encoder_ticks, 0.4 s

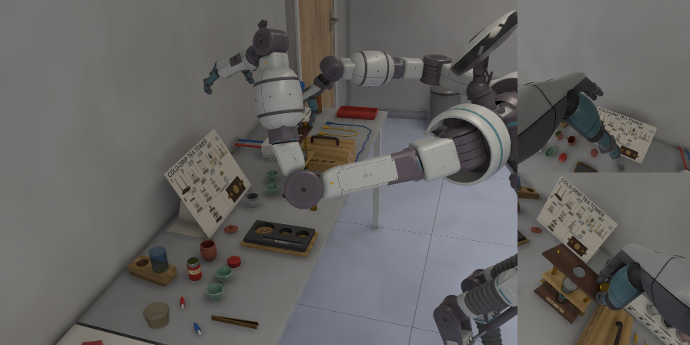R joints 118 27 -81 86 74 -64 24, 853 52 275, -1 0 -100, 79 61 -1, 18, tips 21 37 153, 34 75 154, 9 77 155. L joints 99 52 -11 101 41 -110 77, 755 506 603, 54 -34 -77, -53 -85 0, 119, tips 21 14 152, 30 -130 154, 6 -130 154. Torso joints 405. Base. Camera -613 1603 1189, 67 -58 -47, -68 -72 -8
3391,2350,1123,3028,2890,1320,2323,18,21,37,153,34,75,154,9,77,155,3171,2638,1920,3200,2518,802,2927,119,21,14,152,30,-130,154,6,-130,154,405,0,0,2048

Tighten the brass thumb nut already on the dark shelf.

3430,2288,1073,3058,2690,1090,2884,3,22,49,150,33,69,153,8,69,152,3178,2638,1918,3198,2517,799,2926,119,21,13,152,30,-130,154,6,-130,154,402,0,0,2048
